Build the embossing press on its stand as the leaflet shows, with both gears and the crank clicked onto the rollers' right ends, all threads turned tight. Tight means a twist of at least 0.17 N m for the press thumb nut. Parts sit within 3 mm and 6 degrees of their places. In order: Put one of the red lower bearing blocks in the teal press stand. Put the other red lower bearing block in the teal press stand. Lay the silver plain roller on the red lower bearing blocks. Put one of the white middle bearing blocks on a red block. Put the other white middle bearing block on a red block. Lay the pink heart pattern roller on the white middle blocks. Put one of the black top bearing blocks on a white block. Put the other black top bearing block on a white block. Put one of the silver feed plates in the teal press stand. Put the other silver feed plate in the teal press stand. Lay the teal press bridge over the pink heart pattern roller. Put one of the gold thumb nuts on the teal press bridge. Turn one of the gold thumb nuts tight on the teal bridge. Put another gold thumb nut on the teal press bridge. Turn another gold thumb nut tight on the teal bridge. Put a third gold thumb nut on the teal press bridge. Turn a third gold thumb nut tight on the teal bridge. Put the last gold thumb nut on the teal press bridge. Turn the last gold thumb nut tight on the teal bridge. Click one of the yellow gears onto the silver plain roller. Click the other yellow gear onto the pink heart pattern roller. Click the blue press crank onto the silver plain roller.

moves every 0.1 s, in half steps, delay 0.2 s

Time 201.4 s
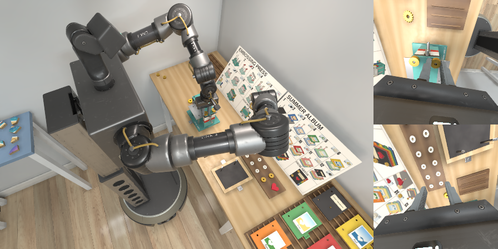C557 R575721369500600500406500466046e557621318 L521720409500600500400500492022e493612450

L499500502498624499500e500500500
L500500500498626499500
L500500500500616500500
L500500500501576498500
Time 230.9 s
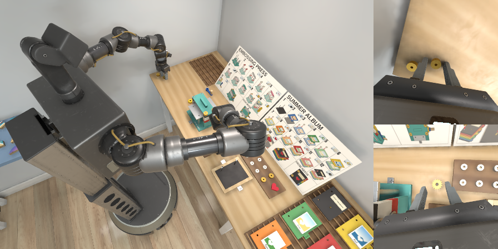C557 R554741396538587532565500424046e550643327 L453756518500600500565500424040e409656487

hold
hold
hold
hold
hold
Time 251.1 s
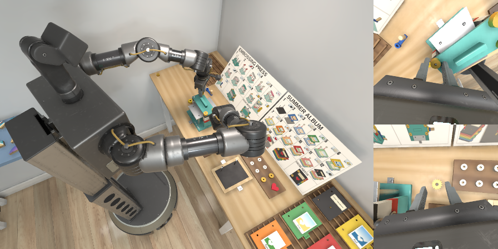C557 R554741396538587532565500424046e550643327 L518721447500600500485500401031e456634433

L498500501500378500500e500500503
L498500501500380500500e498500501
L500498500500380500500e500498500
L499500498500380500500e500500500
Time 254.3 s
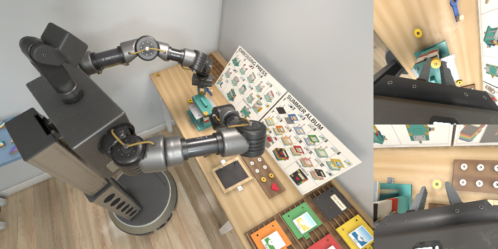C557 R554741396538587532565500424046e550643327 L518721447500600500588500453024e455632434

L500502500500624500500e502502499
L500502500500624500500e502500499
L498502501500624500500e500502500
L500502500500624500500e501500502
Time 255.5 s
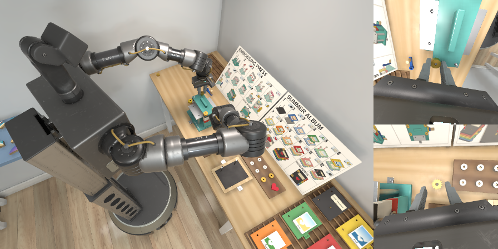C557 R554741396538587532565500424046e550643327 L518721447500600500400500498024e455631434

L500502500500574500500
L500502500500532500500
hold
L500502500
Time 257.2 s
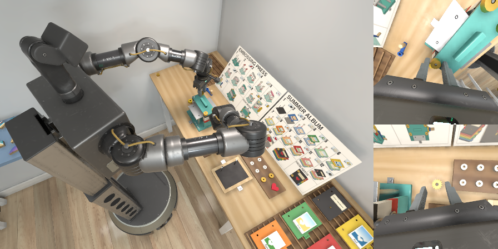C557 R554741396538587532565500424046e550643327 L518722447500600500455500411031e456634433

L500500500500374500500e500502500
L498500501500376500500e500500503
L498500501500376500500e498500501
L500500500500376500500e499500498
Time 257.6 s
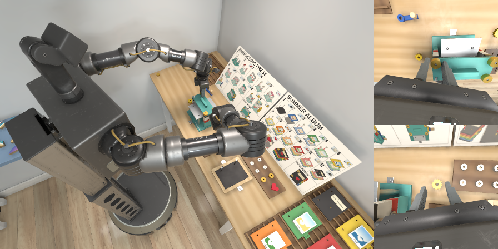C557 R555741396538587532565500424046e550643327 L518722447500600500540500408031e456635433

L500500500500376500500e500500500
L499498498500376500500e500500500
L499498498500376500500e500500500
L500500500500378500500e502502499
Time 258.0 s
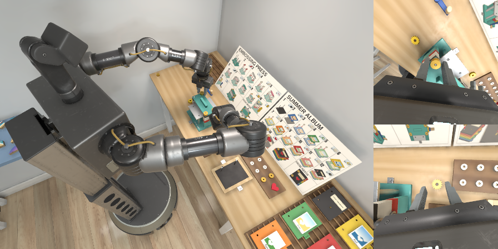C557 R555741396538587532565500424046e550643327 L518722447500600500596500473031e456635434

L500502500500376500500e500500500
L500500500500376500500e500498500
L498498501500378500500e497498500
L498498501500376500500e503502500
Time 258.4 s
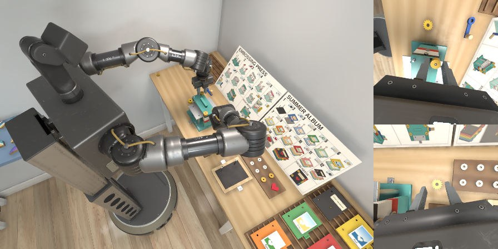C557 R554741396538587532565500424046e550643327 L518722447500600500583500556031e456635433

L500500500500374500500e502500499
L500500500500376500500e502498499
L500500500500378500500e499496498
L500500500500376500500e502498499
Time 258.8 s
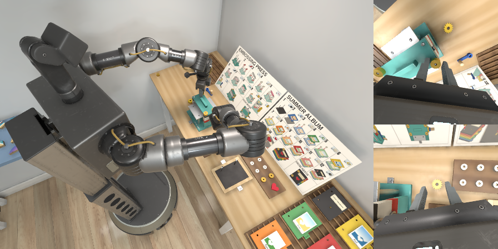C557 R554741396538587532565500424046e550643327 L518722447500600501510499600031e456634433

L499500498500402500484
L500498500499448498500
L498500501499512498500
L498500501500572500500
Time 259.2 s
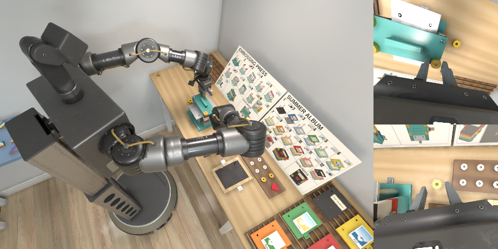C557 R554741396538587532565500424046e550643327 L518721446500600500447500585024e456635433

L498500501500610500500e498490504
L500500500500622500500e499500498
L500500500500624500500
L498500501501622502500e502494499
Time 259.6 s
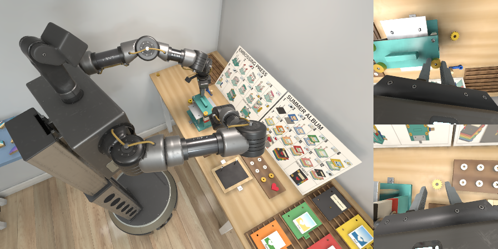C557 R555741396538587532565500424046e550643327 L518721447500600500520500598023e455633434

L498500501500622500500e502508499
L500500500500622500500e499506496
L500500500500624500500e502502499
L498500501502626499500e498500501
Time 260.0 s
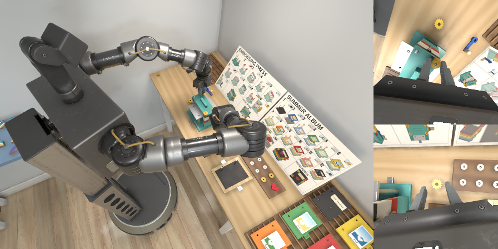C557 R554741396538587532565500424046e550643327 L518721447500600499581500558023e456633434

L500500500500624500500
L500500500500624500500e502502499
L498500501500624500500e500502500
L498500501500622500500e500498503
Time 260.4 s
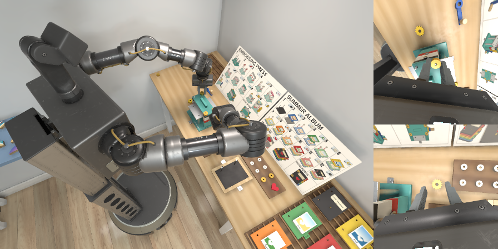C557 R554741396538587532565500424046e550643327 L518721447500600500593500463023e456633434

L500500500500624500500e502500499
L500502500500624500500e500502497
L500502500500624500500e502502499
L498502501500626500500e501502502
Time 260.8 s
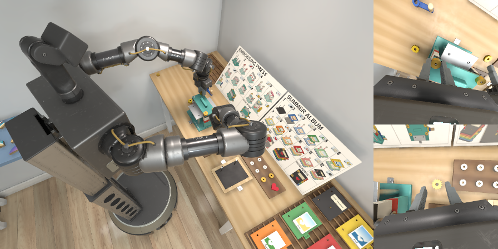C557 R554741396538587532565500424046e550643327 L518721447500600500542500409023e456633434

L498502501500624500500e500498503
L498502501500624500500e500498503
L500502500500622500500e502504499
L500502500500624500500e503504500
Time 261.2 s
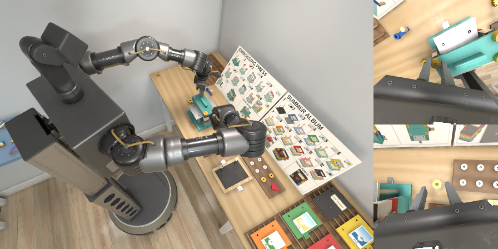C557 R554741396538587532565500424046e550643327 L518721447500600500457500410023e455632434

L500502500500626500500e499500498
L498502501500626500500e500498503
L498502501500624500500
L498502501500624500500
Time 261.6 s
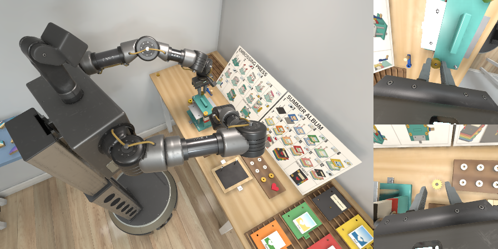C557 R554741396538587532565500424046e550643327 L518721446500600500403500476023e456632434

L498502501500598500500
L500502500500552500500
hold
hold
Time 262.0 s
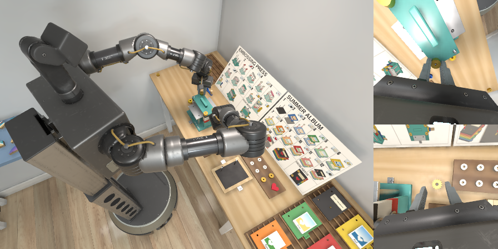C557 R554741396538587532565500424046e550643327 L518722447500600500409500541022e455629434

hold
L501500502500498500510
L501500502500490500509
L500500500500450500500
L500500500499406498500
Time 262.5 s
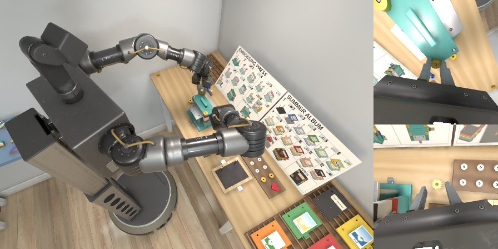C557 R554741396538587532565500424046e550643327 L518722447500600500409500541022e455630434

L500500500499382498500
L500500500500376500500e501522492
L500500500501378502500e504510492
L500500500501378502500e502500496
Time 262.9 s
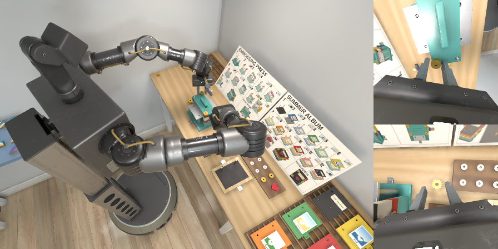C557 R554741396538587532565500424046e550643327 L518722447500600499403500477031e456634434

L500500500500376500500
L499498498500374500500e501498502
L497500500500374500500e501496504
L498498501502376499500e498496504
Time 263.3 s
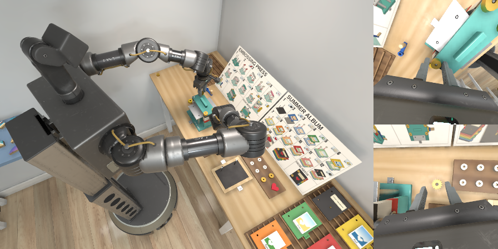C557 R554741396538587532565500424046e550643327 L518722447500600500455500411031e456635433

L500500500502376499500e500502500
L500500500500378500500e500498500
L500500500500376500500e500496500
L500500500500376500500e500500497
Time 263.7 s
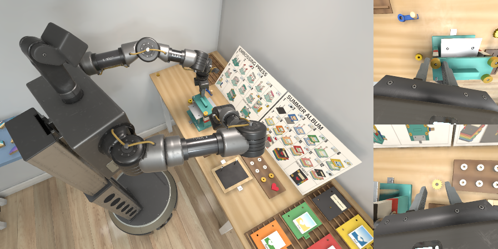C557 R554741396538587532565500424046e550643327 L518722447500600500550500413031e456634433

L500500500500376500500e502500499
L500500500500376500500e502500499
L498500501500376500500e498498501
L500498500500374500500e500500500
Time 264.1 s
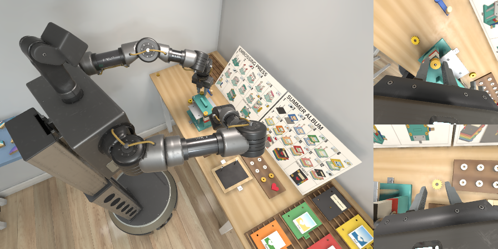C557 R554741396538587532565500424046e550643327 L518722447500600500596500472031e456634433

L499500498500374500500e500500500
L500500500500376500500e500502497
L498500501500376500500e501500502
L497500500500376500500e502502503
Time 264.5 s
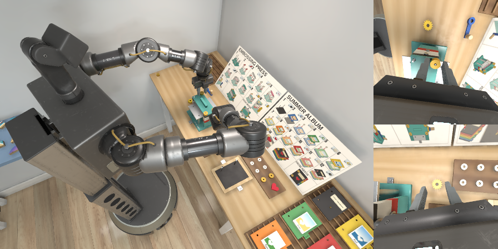C557 R554741396538587532565500424046e550643327 L518722447500600500583500556031e456634433

L500500500500376500500e501498502
L500500500500376500500e499500498
L500500500500378500500e503502500
L500498500500384500483e501500502
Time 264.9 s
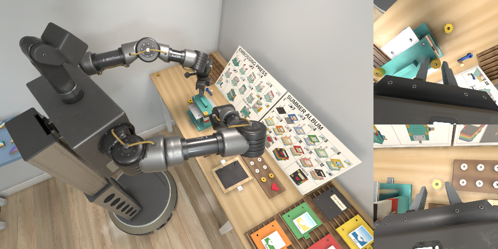C557 R554741396538587532565500424046e550643327 L518722447500600500509500600031e456634433

L500498500500424500500
L499500498500478500500
L500500500500544500500
L498500501500594500500e501492504
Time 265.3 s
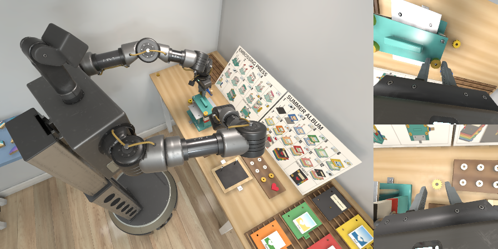C557 R554741396538587532565500424046e550644327 L518722447500600500447500585022e456635433

L498500501500618500500e500494503
L498500501500624500500e500498503
L498500501500624500500e500498503
L498500501500624500500e498498501
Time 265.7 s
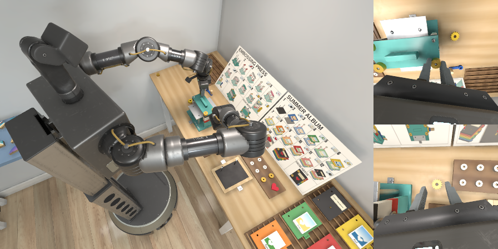C557 R555741396538587532565500424046e550643327 L518722447500600500519500598022e456633434

L498500501500624500500e500500500
L498500501500624500500e500498500
L498500501500624500500e500500500
L498500501500624500500e499500498
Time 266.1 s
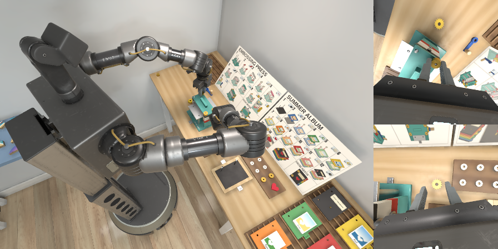C557 R554741396538587532565500424046e550643327 L518722446500600500582500558022e456633434

L500500503500624500500e502502499
L500500503500624500500e502502499
L500500503502622499500e497498500
L500500503502624499500e498498501
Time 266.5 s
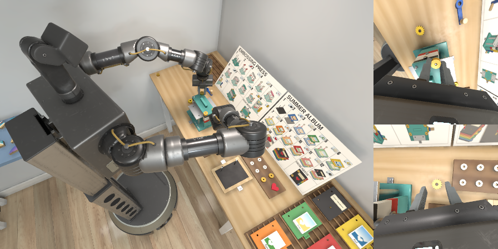C557 R554741396538587532565500424046e550643327 L518722446500600500597500474022e456633434

L500500503500624500500e500500500
L501502502500626500500e499500498
L501502502500624500500e503502500
L501502502500622500500e502504499
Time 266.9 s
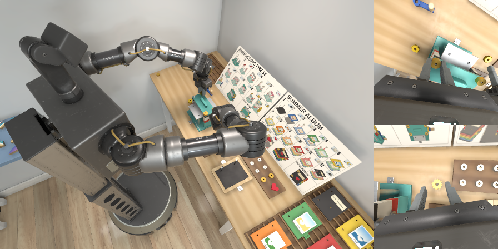C557 R554741396538587532565500424046e550643327 L518722447500600500531500405022e456633434

L501502502500624500500e499502498
L500502500500624500500e501502502
L500502500500626500500e501502502
L500502500500624500500e498498501
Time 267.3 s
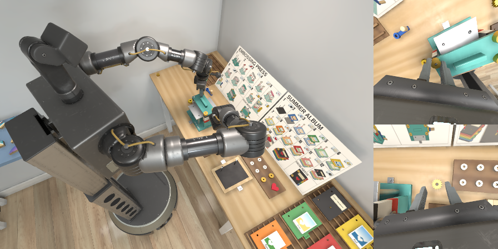C557 R554741396538587532565500424046e550643327 L518722447500600500457500410022e456633434

L500502500500624500500e500502500
L500502500500624500500
L500502500500624500500
L498502501500616500500
